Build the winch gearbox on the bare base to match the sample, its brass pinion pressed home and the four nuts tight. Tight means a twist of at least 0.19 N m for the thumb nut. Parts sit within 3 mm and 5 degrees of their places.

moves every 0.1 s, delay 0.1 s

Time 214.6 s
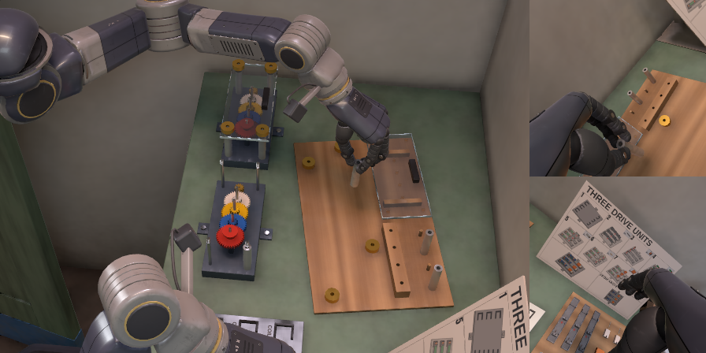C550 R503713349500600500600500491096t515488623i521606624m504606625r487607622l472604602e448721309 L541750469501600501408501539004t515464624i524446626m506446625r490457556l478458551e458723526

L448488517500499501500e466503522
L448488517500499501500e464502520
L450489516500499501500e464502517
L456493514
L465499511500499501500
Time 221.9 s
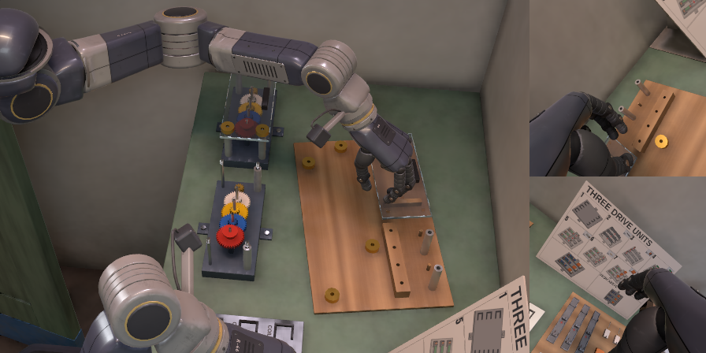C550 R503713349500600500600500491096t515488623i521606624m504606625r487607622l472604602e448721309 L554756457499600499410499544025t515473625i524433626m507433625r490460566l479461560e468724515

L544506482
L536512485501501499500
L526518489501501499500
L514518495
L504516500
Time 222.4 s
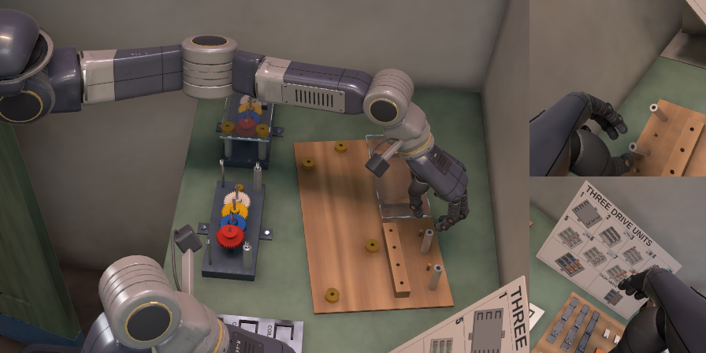C550 R503714349500600500600500491096t515488623i521606624m504606625r487607622l472604602e448721309 L574763448499600500411499546025t515473625i524433626m507433625r490460566l479461560e481721493

L500510502
L499504501
hold
hold
hold
hold
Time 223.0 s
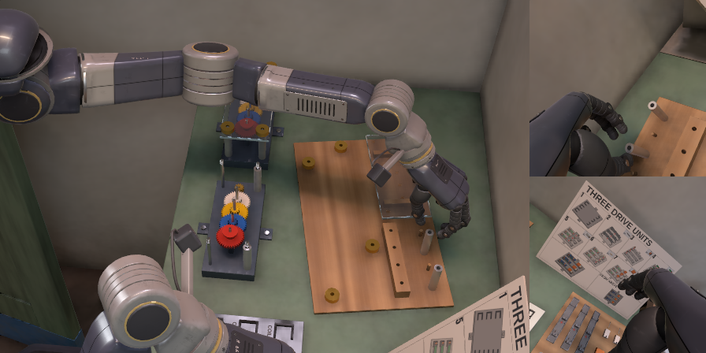C550 R503713349500600500600500491096t515488623i521606624m504606625r487607622l472604602e448721309 L575767448500600500411500546025t515473625i524433626m507433625r490460566l479461560e481723491

hold
hold
L498500501
hold
L498499501
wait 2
L499506500500501499500
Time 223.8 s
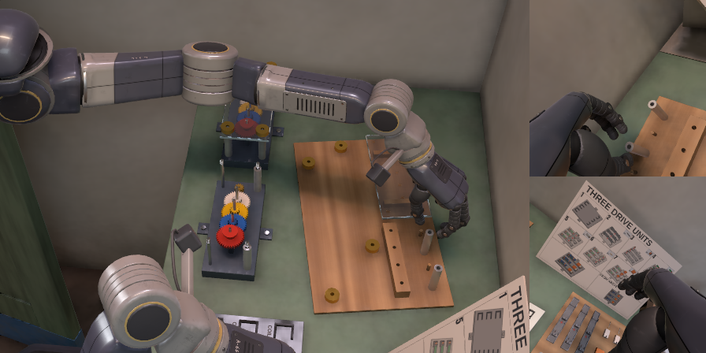C550 R503713349500600500600500491096t515488623i521606624m504606625r487607622l472604602e448721309 L575767448500600500411500546025t515473625i524433626m507433625r490460566l479461560e481723492

L499512500
L499513501
L498511500
L498506500
hold
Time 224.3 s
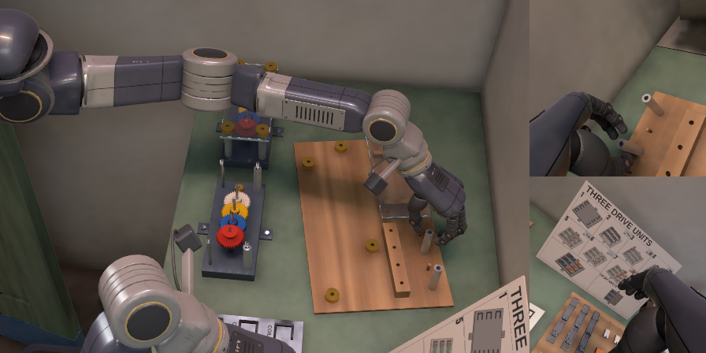C550 R503714349500600500600500491096t515488623i521606624m504606625r487607622l472604602e448721309 L575773448500600500411500546025t515473625i524433626m507433625r490460566l479461560e480726491

hold
Lt500495500i500505500m500504500
Lt500494500i500506500m500505500
Lt500494500i500506500m500505500
Lt500495500i500507500m500505500
Lt500495500i500506500m500505500
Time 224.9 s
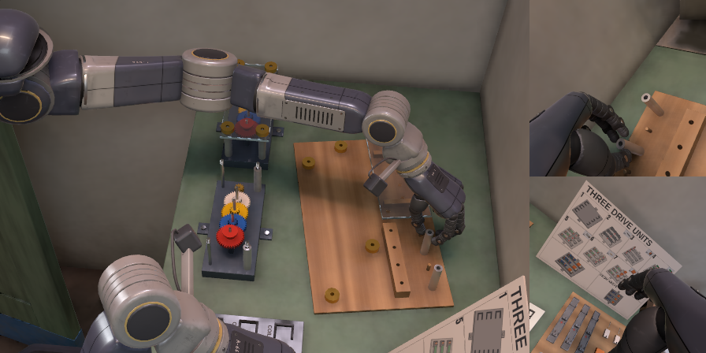C550 R503713349500600500600500491096t515488623i521606624m504606625r487607622l472604602e448721309 L575773448500600500411500546013t515467625i524439626m507438625r490460566l479461560e480726491

Lt500495500i500507500m500505500
Lt500499500i500506500m500506500
Lt501496499i499503499m500502499
Lt501490497i498504498m499503498r500500498l500499498
Lt502483494i498505497m499504497r500500497l500500497
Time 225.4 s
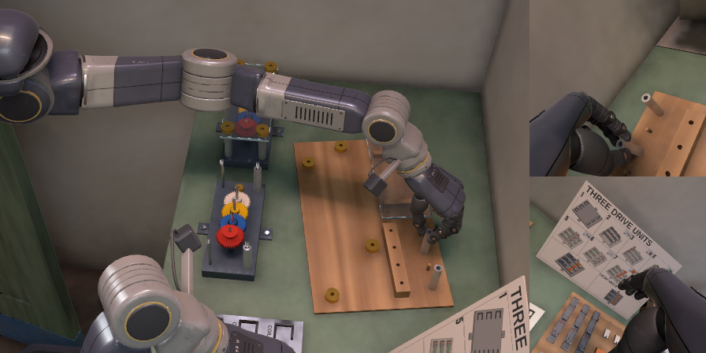C550 R503713349500600500600500491096t515488623i521606624m504606625r487607622l472604602e448721309 L575773448500600500411500546006t515465625i524445626m507443625r490460566l479461559e480726491

Lt502483494i498507497m499506497
Li498509497m500507497r500500497l501500497
Lr500500497
Ll501499498
Lr500500497l500500498
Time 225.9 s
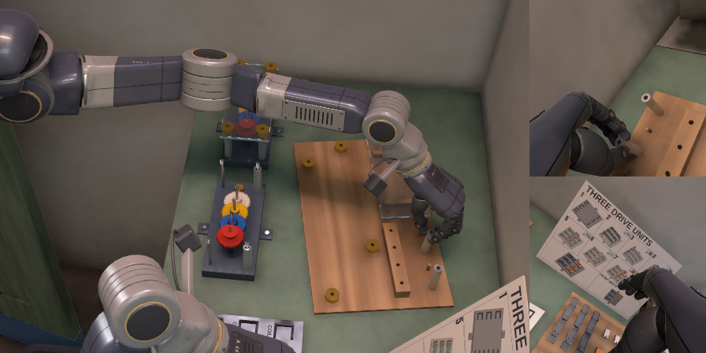C550 R503713349500600500600500491096t515488623i521606624m504606625r487607622l472604602e448721309 L575773448500600500411500546004t514462624i524444626m506443625r491460561l479461555e480726491

L498498500
L498492500i498509496r499500497l500500498
L499484501e502489500
L499473501
L496467500r500499499l500499499
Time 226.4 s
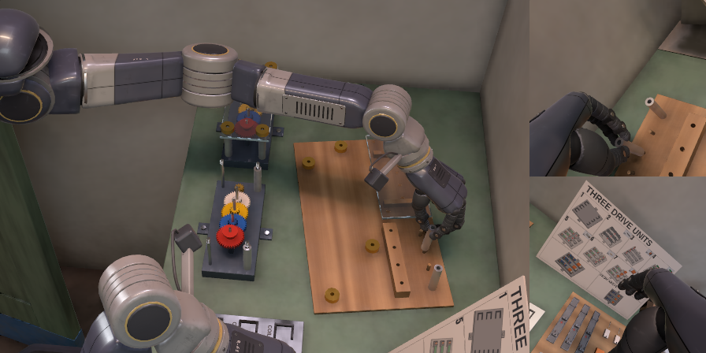C550 R503713349500600500600500491096t515488623i521606624m504606625r487607622l472604602e448721309 L575768449500600500411500546004t514462624i524445626m507443625r490460558l479460553e480724492

L487470499
L476477499
L463484498r500499499l500499499e487502530
L452489497500501500500e482505535
L447491496e480507533
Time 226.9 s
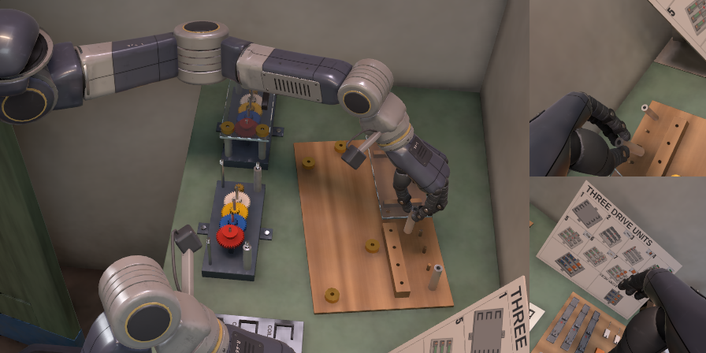C550 R503714349500600500600500491096t515488623i521606624m504606625r487607622l472604602e448721309 L563755447501600500411501546004t514462624i524445626m507443625r490459557l478459551e477721502

L447491495499501500500r500498499e481506528
L448491495
L448491496500500500500
L448491495e484503519
L447491495500501500500e485500517
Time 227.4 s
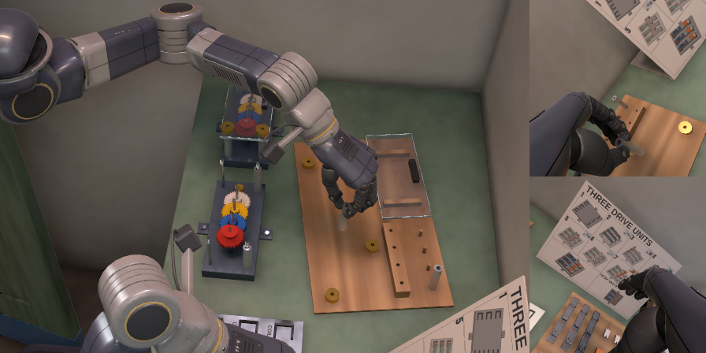C550 R503714349500600500600500491096t515488623i521606624m504606625r487607622l472604602e448721309 L534750445503600500412503547004t514462624i524445626m507443625r490457556l478459551e466724517

L447490496e486501515
L448490495500501500500e488499513
L448491495e490497511
L448491495
L448490495499501500500
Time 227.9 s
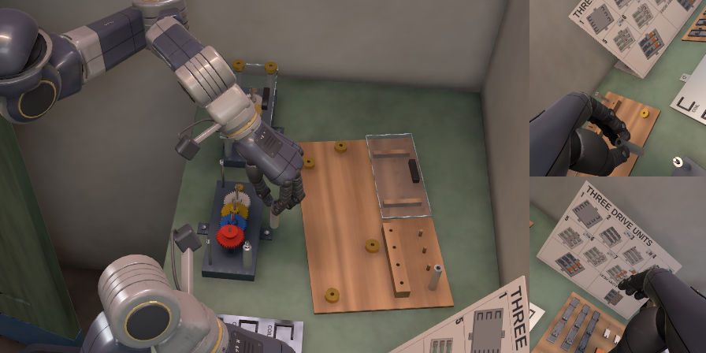C550 R503713349500600500600500491096t515488623i521606624m504606625r487607622l472604602e448721309 L505745442505600500412504548004t514462624i524445626m507443625r490457556l478459551e459723526

L450491495
L457496496e499494502
L466502497
L480508498
L491511499t504486495m499508496
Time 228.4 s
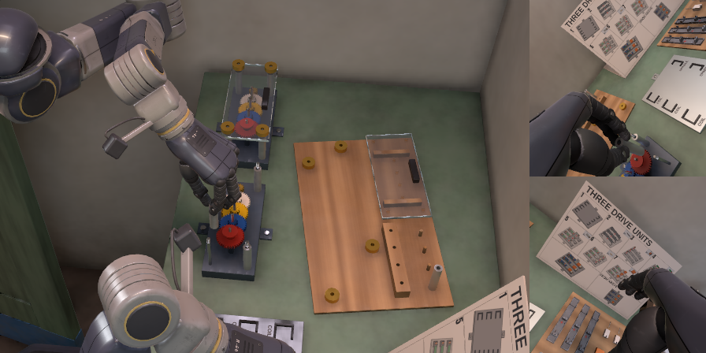C550 R502713349500600500600500491096t515488623i521606624m504606625r487607622l472604602e448721309 L483744440505600499413505549004t514462624i524445626m507443625r490457556l478459551e456722528

L497509500
hold
L499500500
L499500500
hold
hold
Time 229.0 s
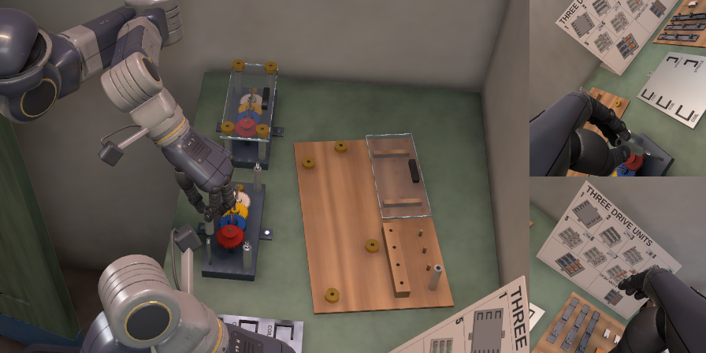C550 R503713349500600500600500491096t515488623i521606624m504606625r487607622l472604602e448721309 L482747440505600499413505549004t515463624i524445626m506444625r490457556l478459551e455724528

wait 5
L499501499t502485495m500506497
L498504498
L497505498
L497504498
L498503499
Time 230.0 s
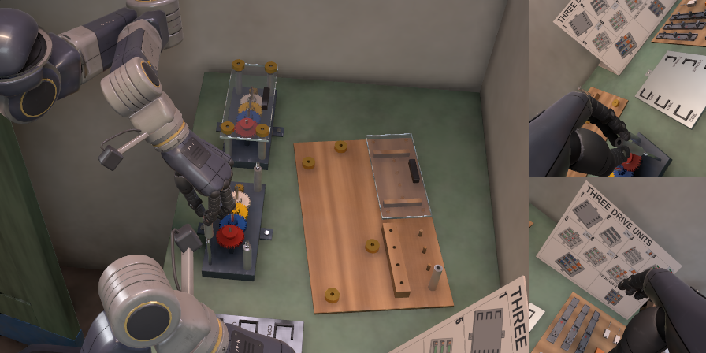C550 R503713349500600500600500491096t515488623i521606624m504606625r487607622l472604602e448721309 L481749439505600499413505549004t515463624i524445626m506443625r490457556l478459551e456726528

L499504500
L499504500
L499504500
hold
hold
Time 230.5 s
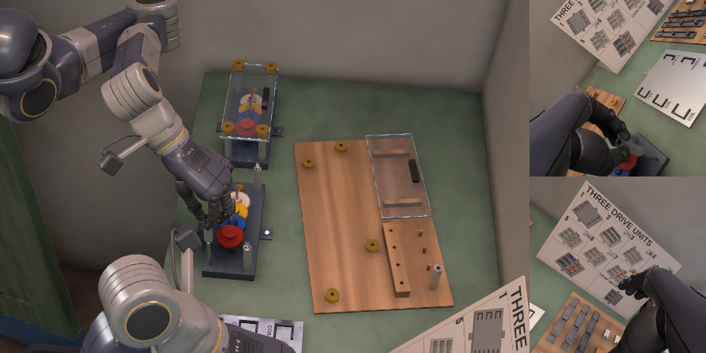C550 R503713349500600500600500491096t515488623i521606624m504606625r487607622l472604602e448721309 L481751439504600499413504549004t515463624i524445626m506443625r490457556l478459551e455727528

hold
L499507500
L499515500
L499521501500500501500e491511503
L499525501e489512504
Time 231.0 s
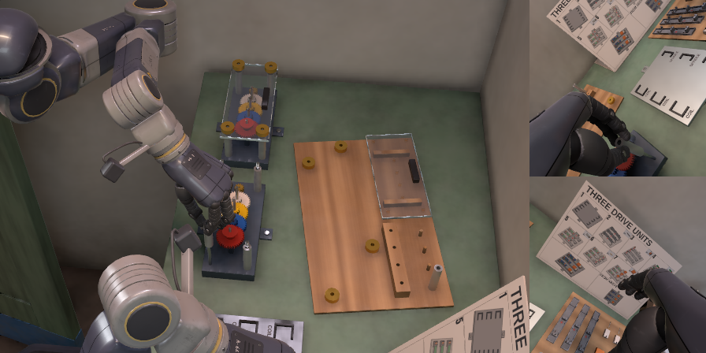C550 R503714349500600500600500491096t515488623i521606624m504606625r487607622l472604602e448721309 L481757439504600499413504549004t515463624i524445626m506443625r490457556l478459551e452730528

L499527500e487515503
L499525500
L499519500
L499512500t502489497i498507498m500505498
L499505501t500496499i499502499m500502499
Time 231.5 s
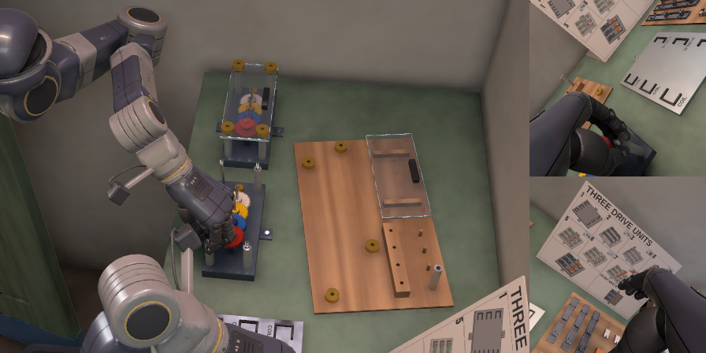C550 R503713349500600500600500491096t515488623i521606624m504606625r487607622l472604602e448721309 L481769439504600499413504549004t515463624i524445626m506443625r490457556l478459551e447737529

Lt500501500i500499500m500499500
Lt500502500i500498500m500498500
Lt500503500i500497500m500497500
Lt500504500i500496500m500496500
Lt501506500i500492500m500493500r500502504l500500503
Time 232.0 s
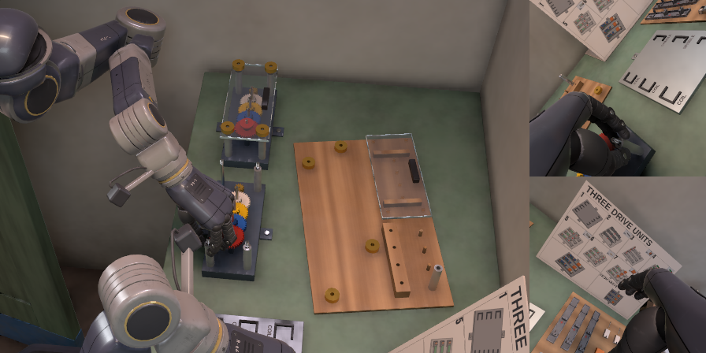C550 R503713349500600500600500491096t515488623i521606624m504606625r487607622l472604602e448721309 L481770439504600499413504549011t514467625i524441626m506440625r490457556l478459551e446737529

Lm500496500r500501504l500501503
Lr500502507l501502506
Li500499499l500501504
Lr499500503
Lr500500502l500500502
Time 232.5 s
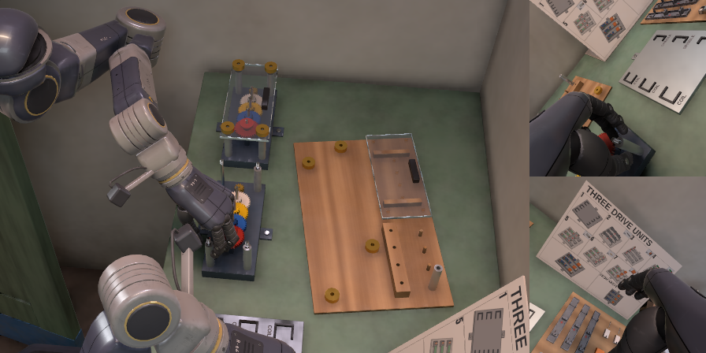C550 R503713349500600500600500491096t515488623i521606624m504606625r487607622l472604602e448721309 L481770439504600499413504549021t515471625i524435625m506435625r490459564l478460558e446737529

Lr500500502
hold
Lr500500502l501500501
L499498500t500502500i500498501m500498501
L499492500m500498501
L500484500m500498500
L502473500
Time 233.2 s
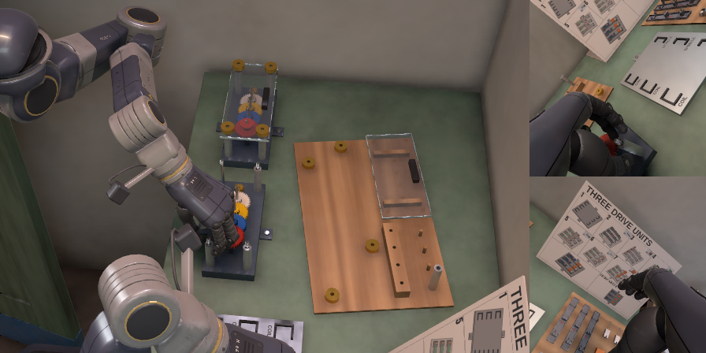C550 R503713349500600500600500491096t515488623i521606624m504606625r487607622l472604602e448721309 L482766439504600499413504549025t515473625i524433626m506434626r490459566l479460559e448736529

L506466499e519478496
L518472498501501500500
L531483496
L541494495500501500500
L547500496500501500500
